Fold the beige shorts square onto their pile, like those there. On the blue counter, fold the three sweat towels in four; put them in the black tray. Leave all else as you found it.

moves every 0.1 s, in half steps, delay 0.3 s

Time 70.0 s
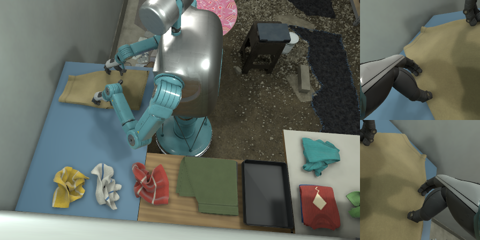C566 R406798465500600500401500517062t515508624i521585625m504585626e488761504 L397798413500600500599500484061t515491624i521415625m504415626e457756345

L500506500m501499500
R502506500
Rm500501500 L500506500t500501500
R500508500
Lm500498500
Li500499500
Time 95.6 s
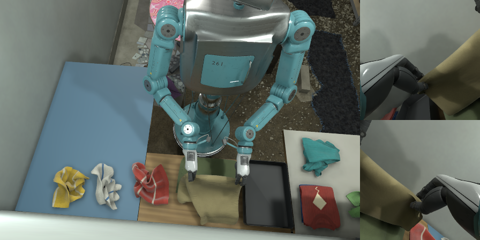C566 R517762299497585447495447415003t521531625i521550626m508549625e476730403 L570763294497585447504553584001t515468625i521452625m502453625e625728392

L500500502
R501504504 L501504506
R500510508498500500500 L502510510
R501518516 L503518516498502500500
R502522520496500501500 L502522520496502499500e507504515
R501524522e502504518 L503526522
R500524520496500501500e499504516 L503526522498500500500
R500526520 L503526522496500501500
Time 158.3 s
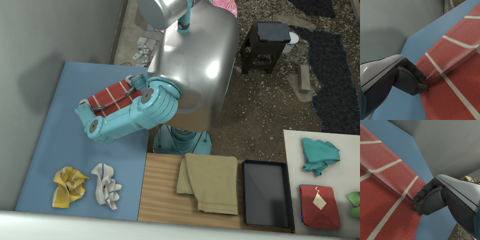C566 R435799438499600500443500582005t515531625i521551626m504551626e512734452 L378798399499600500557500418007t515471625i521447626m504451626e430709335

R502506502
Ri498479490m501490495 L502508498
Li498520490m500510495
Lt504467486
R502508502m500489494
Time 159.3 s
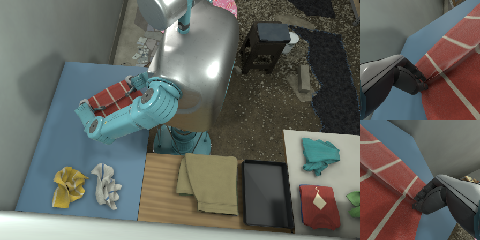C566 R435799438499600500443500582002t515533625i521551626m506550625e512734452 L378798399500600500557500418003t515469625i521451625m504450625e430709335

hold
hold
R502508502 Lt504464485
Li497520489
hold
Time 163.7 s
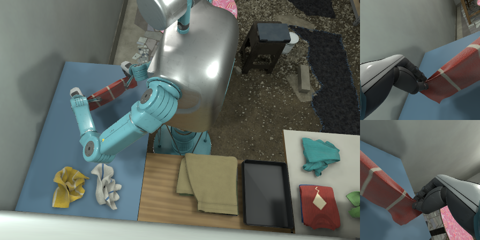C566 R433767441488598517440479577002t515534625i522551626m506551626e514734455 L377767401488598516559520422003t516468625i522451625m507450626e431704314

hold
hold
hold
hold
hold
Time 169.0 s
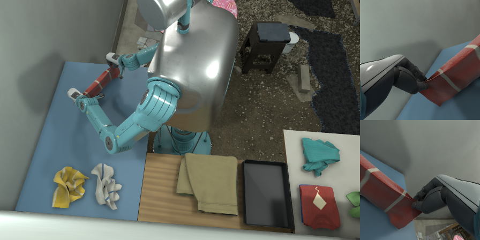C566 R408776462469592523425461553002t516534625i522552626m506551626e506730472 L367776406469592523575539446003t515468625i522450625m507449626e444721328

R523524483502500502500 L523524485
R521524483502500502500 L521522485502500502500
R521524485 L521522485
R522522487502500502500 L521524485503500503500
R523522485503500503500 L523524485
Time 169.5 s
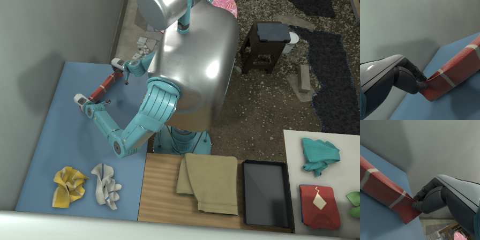C566 R413782458467591524426459553002t516534625i522553626m506551626e510732469 L373782402467591524574541447003t515468625i522450625m507449626e452725325

R523524483503500503500 L523526483503500503500
R521524483503500503500 L521524485503500505500
R521524485503500505500 L521524485503500505500
R523524485503500505500e507500492 L521524485
R523524485503500503500 L521524483503500503500
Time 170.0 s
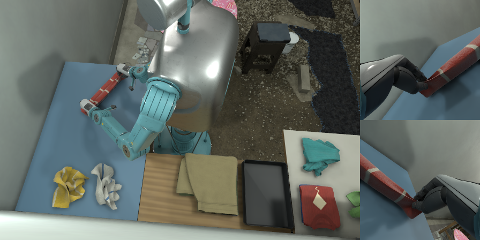C566 R419788454464590526427456552002t516535625i522553626m506551626e513733466 L379788398464590526573545448003t515468625i522450625m507449627e460729325

R521524485503500503500 L521524483503500505500
R521524485503500503500 L521524485503500505500
R518520488503500503500 L518520488503498503500
R512514491503500503500 L512514491
R505508495 L507508494500500502500
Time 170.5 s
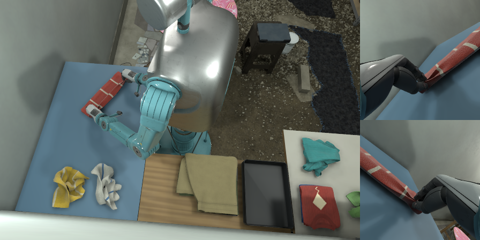C566 R424794450461587528429451551002t516535624i522553626m506551626e515733463 L384794394460587529571549449003t515467625i522450626m507449627e470732328

hold
R500500500 L500500500
hold
hold
R500498500t502527489i497480491m499491495 L500498500t503470488i497518492m498511494
R500496500t500509496i499498498m498506498 L500494500t501489496i499500499m498496498
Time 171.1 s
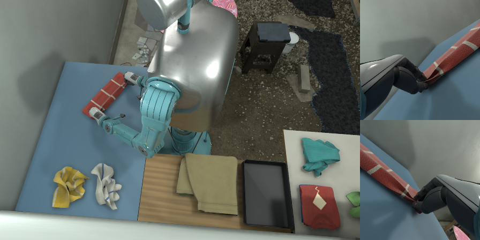C566 R426796449459586529430450550002t516535624i522553626m506551626e516733461 L386796393459587529570550450003t515467625i522450626m507449627e473732329

R500494502t499488500i499519501m498524502 L500494500t500511500i500479501m497479500
R500492502t499480500i499525499m499526500 L500494500t501518500i500474501m498476499
R500492500t499477500i499525498m500521499 L500494500t501520500i499474499m498478499
R500494500t499487500i500513498m500509498 L500492500t500512500i499485498m499488499
R500494500t500496500i500504499 L500492500t500503500i500494499m500496500
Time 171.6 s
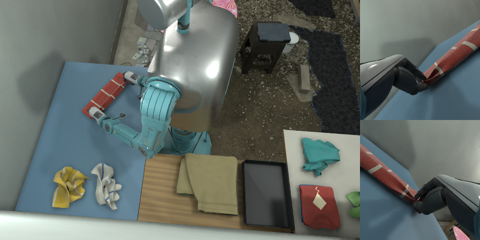C566 R426795449459587529430450550026t516527624i521567627m504570627e516733462 L386795393459587529570550450025t515474625i522436627m505432626e473732328

R500494500 L500494500t500499500
hold
hold
Li500501500
hold
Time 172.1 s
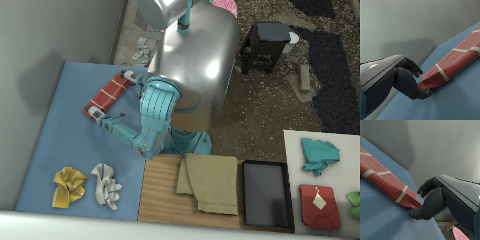C566 R426793449459586529430450550049t515515624i521579625m504579625e517733462 L386793393459587529570550450048t515485625i521422626m504422626e473732327

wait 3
R510498492 L506498499
R521494485 L513494493
R530482479 L525482482
R530470479500498498500 L532472477
R519470486497494495500 L528468478497498495500
R507474496496486489500 L521470481496494491500
R498474502495480485500 L515472483493492487500
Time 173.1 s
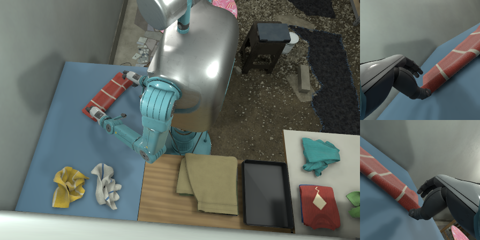C566 R431790445460587529429450550049t515515624i521579625m504579625e522734462 L390790390459587529570550450048t515485625i521422626m504422626e477732321

R495472505492478483500 L511472483491492486500e478482456
R493470506492476481500 L511468483490492484500e470480457
R493468506492474481500 L510464481490490484500e474480465
R491466508492476481500 L510460479490490484500
R490464508492476481500e477480556 L510458479490492484500
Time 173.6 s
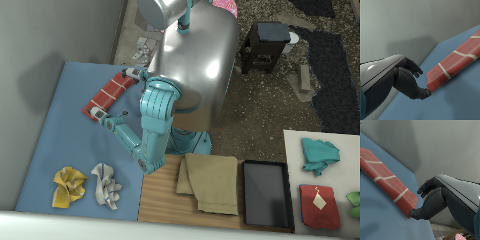C566 R432782445469594516414465537049t515515624i521579625m504579625e524732472 L395781384469593520580537452048t515485625i521422626m504422626e474727309

R486460509492476481500e469476558 L510456478490492484500
R486460509492476481500 L510456478493492485500
R488466509493480485500 L508462480493492487500
R491476508496486489500 L507472484494494491500
R495486505 L502484491
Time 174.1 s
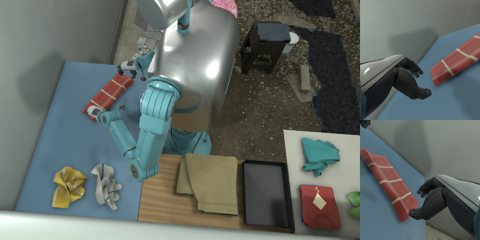C566 R429773447481598505404481521049t515515624i521579625m504579625e519726486 L398771379480597511587522456048t515485625i521422626m504422626e468722301

R498494500500498498500
R500500500 L500500500500500498500
hold
hold
hold
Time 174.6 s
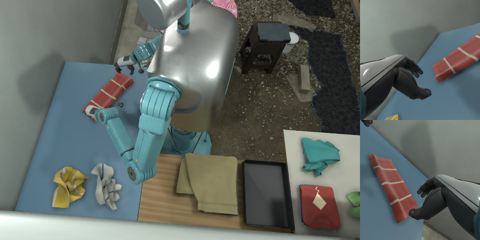C566 R429770447486599502402486515049t515515624i521579625m504579625e516724490 L399767377484598508589517458048t515485625i521422626m504422626e467721300

B500499503
B500499513
B500498527
B500497541
B499497553
B499496562
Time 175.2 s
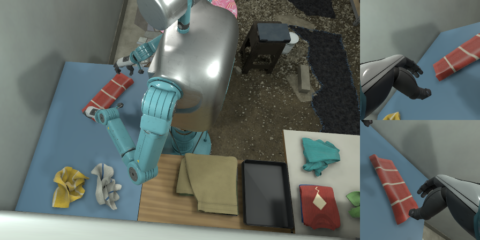C566 R427770444486599502402486511049t515515624i521579625m504579625e512724491 L400767373484599507591517461048t515485625i521422626m504422626e471721299

B500496568
B500495571
B500495572
B500496570
B500496564
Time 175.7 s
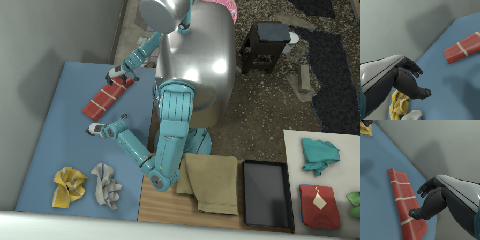C566 R417770422486599498402486484049t515515624i521579625m504579625e489724490 L410767346483599503598517487048t515485625i521422626m504422626e495721293

B499497555
B499497545
B500498533
B500499519
hold
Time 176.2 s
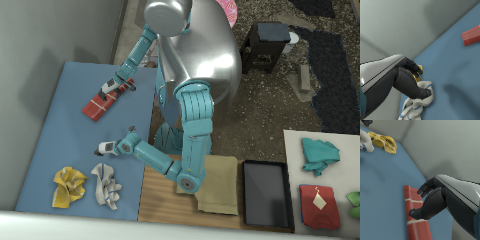C566 R413770404487599495407486465049t515515624i521579625m504579625e469724483 L422767327483599499598517507048t515485625i521422626m504422626e519721294

hold
hold
hold
hold
R494506509502494498500t500496500i500504500m500504500
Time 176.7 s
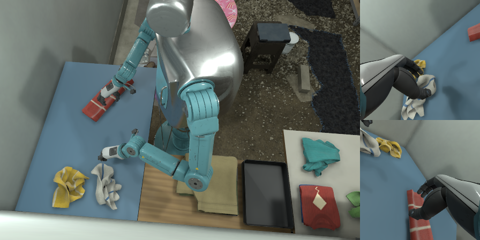C566 R413770401487599495409486462049t515515624i521579625m504579625e466724482 L425767325483599499598517510048t515485625i521422626m504422626e522721294

R488512521502486498500t500492500i500507500m500508500
R481518535503478497500
R477522544505474495500
R472526549505472493500
R472526549505470493500
R474526549505470493500
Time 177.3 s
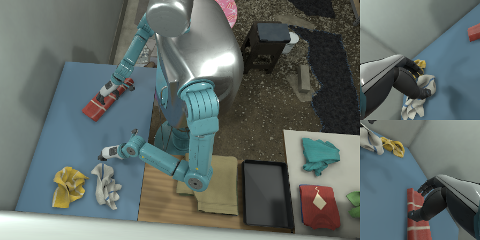C566 R410773406489599496413489451062t515508624i521585625m504586625e462718489 L425767325483599499598517510048t515485625i521422626m504422626e522721294

R474526549505470493500
R474526549505470493500
R473524547503470493500
R477520538503476495500
R484514528503484497500
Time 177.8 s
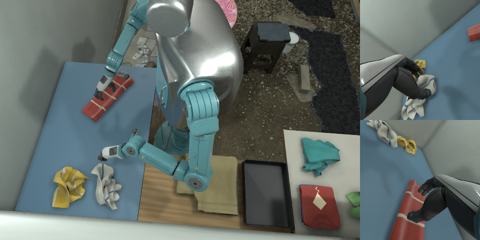C566 R404780419497600498429496429064t515507624i521586625m504586625e453707498 L425767325483599498598517510048t515485625i521422626m504422626e522721294

R493508514502492498500
hold
hold
R500500500
hold
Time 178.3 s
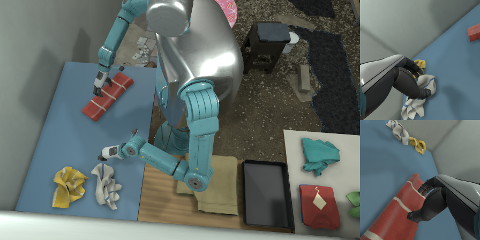C566 R399784426500600500441500419064t515507624i521586625m504586625e448701499 L425767325483599498598517510048t515485625i521422626m504422626e522721294

R500504500
R500512500
R502524502
R502534500500498500500
R502540500
R502540500
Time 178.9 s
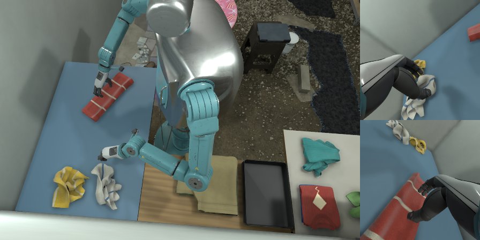C566 R399786426500600500441500419064t515507624i521586625m504586625e448702498 L425767325483599499598517510048t515485625i521422626m504422626e522721294

R502538502
R500530502
R500518500
hold
hold
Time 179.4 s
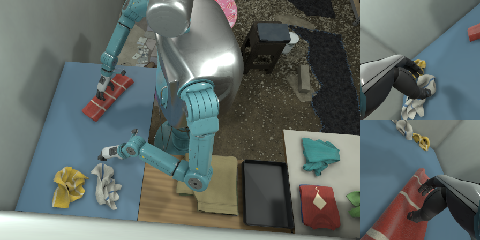C566 R400796426500600500442500419064t515507624i521586625m504586625e448706494 L425767325483599498598517510048t515485625i521422626m504422626e522721294

hold
R500500500
R500504500
R500506500
R500508500
R500508500
R500506500
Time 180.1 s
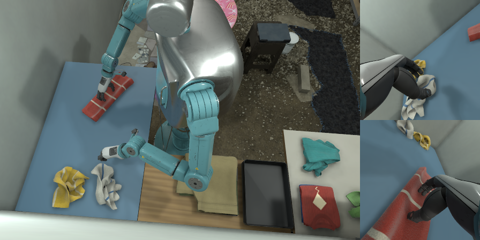C566 R400797426500600500442500419064t515507624i521586625m504586625e448707493 L425767325483599499598517510048t515485625i521422626m504422626e522721294

R500506500
hold
Ri500501501
R502506502t500501500
hold
Rm501501501
Ri500502500
hold
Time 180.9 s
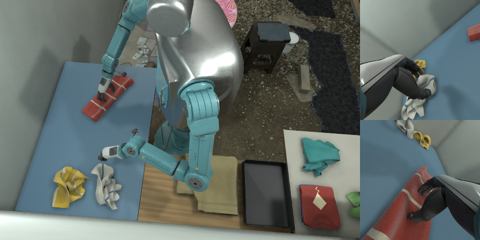C566 R400798426500600500442500419064t515507624i521586626m504586625e448707492 L425767325483599499598517510048t515485625i521422626m504422626e522721294

Ri499502500
Rt500504500i500500499m500497500
Rt500506500i500497500m500495500
Ri500496500
Rt500506500i500495500m500495500
R502506502t500505500i500495500m500495500
Rt500505500i500495500m500495500
Ri500495500m500495500
Rt500504500i500495500m500495500
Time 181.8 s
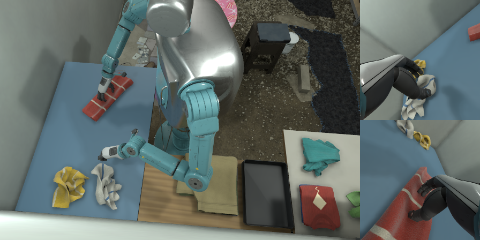C566 R400798426500600500442500419053t515512624i521581625m504581625e448707492 L425767325483599499598517510048t515485625i521422626m504422626e522721294

Rt500504500i500495500m500495500
Rt500505500i500495500m500495500
Ri500495500m500495500
Rt500505500i500495500m500495500
Ri500494500m500495500
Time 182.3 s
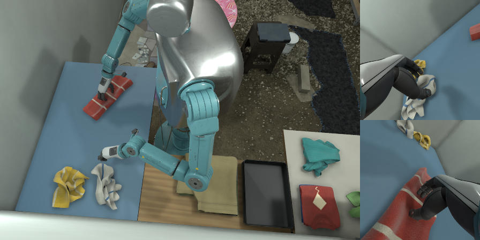C566 R400798426500600500442500419045t515515624i521575626m504575625e448707492 L425767325483599499598517510048t515485625i521422626m504422626e522721294

Rt500505500i500494500m500495500
Rt500505500i500494500m500495500
Rt500505500i500494500m500495500
Rt500505500i500494500m500495500
Rt500505500i500493500m500495500
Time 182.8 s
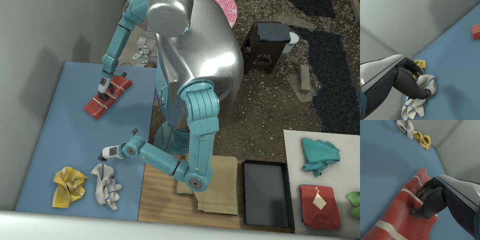C566 R400798426500600500442500419033t515520624i521568626m504568625e448707492 L425767325483599499598517510048t515485625i521422626m504422626e522721294

Rt500506500i500493499m500495500
Rt500507500i500492499m500495500
Rt500507499i500493499m500495500
Rt500507500i500494500m500495500
Rt500508500i500494500m500495500
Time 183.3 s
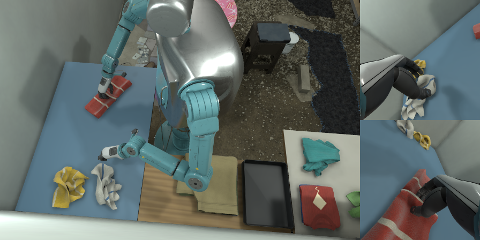C566 R400798426500600500442500419021t515524625i521560626m504561625e448707492 L425767325483599499598517510048t515485625i521422626m504422626e522721294

Ri500494500m500495500
Rt501502499i500492499m500495500
R502506502i500491498m500494500
Ri499495499m500494500
Rm500493499
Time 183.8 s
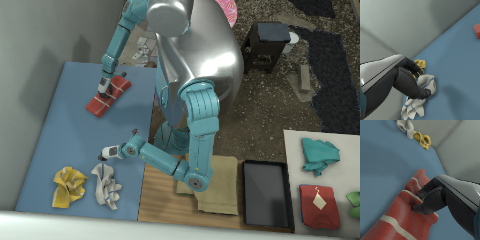C566 R400798426500600500442500419013t515527626i522555627m504555626e448707492 L425767325483599499598517510048t515485625i521422626m504422626e522721294

Rt501510498i499494498m500497498
Rt502522494i499487495m500494496
Rt503532489i498481491m501491494
Rt504535487i497480490m501490494
R503508503
Ri497481490m500490495
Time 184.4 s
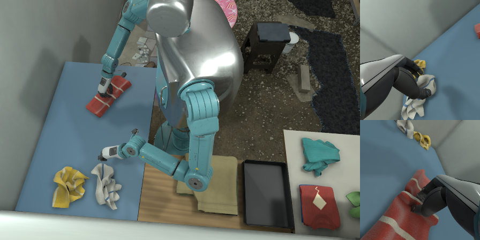C566 R400798426500600500442500419007t515527625i522548625m504551625e448707492 L425767325483599499598517510048t515485625i521422626m504422626e522721294

R503506503t504533487i497480490
hold
Rt504534487m499489494
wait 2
Rt504535487m503489495
hold
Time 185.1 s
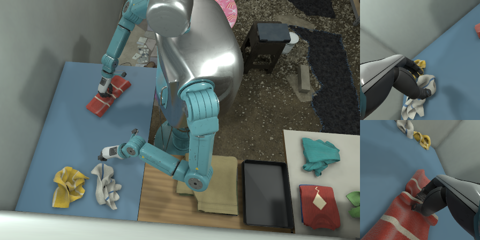C566 R400798426500600500442500419005t514529625i521547625m503550625e448707492 L425767325483599499598517510048t515485625i521422626m504422626e522721294

hold
R502506502m498488494
Rm497489494
hold
hold
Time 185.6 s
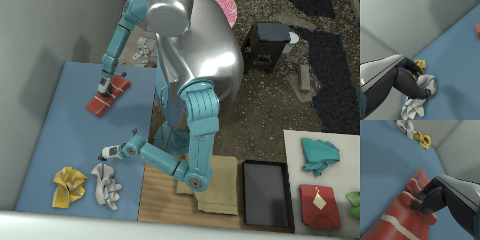C566 R400798426500600500442500419004t515529625i521547625m508549626e448707492 L425767325483599499598517510048t515485625i521422626m504422626e522721294

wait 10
R502496502500500500500
R503488503
R503478503498500500500
R502466502
R502460502498500500500
R502458500498500500500
R500460500498500502500
